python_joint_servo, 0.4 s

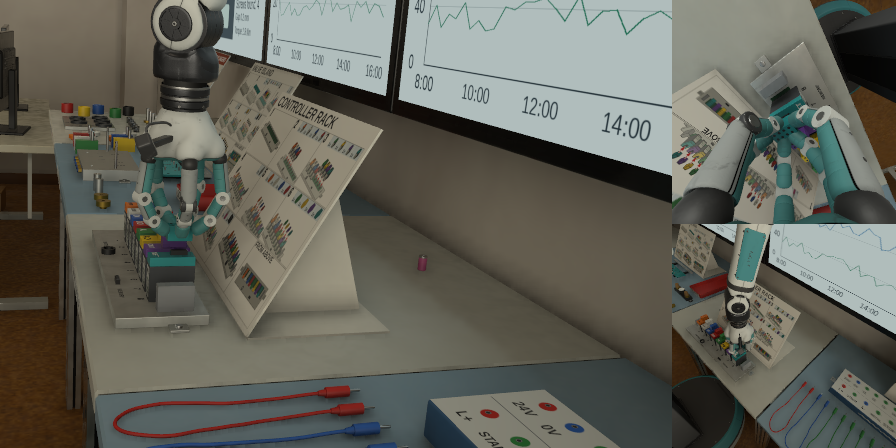R joints 43 67 127 -13 -13 -123, 270 -175 897, 1 6 -100, -5 100 5, 12, tips 0 -14 147, 21 -7 146, 8 11 146, -8 11 145, -20 -7 146. Torso joints 983. Base. Camera 124 -1185 1160, 32 92 -24, 95 -31 9
arm.servo_j([0.745, 1.177, 2.214, -0.227, -0.229, -2.147])
arm.gripper.move(0.012)
arm.move_thumb(0.000, -0.014, 0.147)
arm.move_index(0.021, -0.007, 0.146)
arm.move_middle(0.008, 0.011, 0.146)
arm.move_ring(-0.008, 0.011, 0.145)
arm.move_little(-0.020, -0.007, 0.146)
torso.move(0.983)
base.move(0.000, 0.000, 0.000)

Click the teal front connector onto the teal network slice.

arm.servo_j([0.743, 1.186, 2.210, -0.220, -0.234, -2.151])
arm.gripper.move(0.000)
arm.move_thumb(0.000, 0.009, 0.132)
arm.move_index(-0.008, 0.000, 0.127)
arm.move_middle(-0.001, -0.013, 0.130)
arm.move_ring(0.000, -0.010, 0.131)
arm.move_little(0.009, -0.001, 0.127)
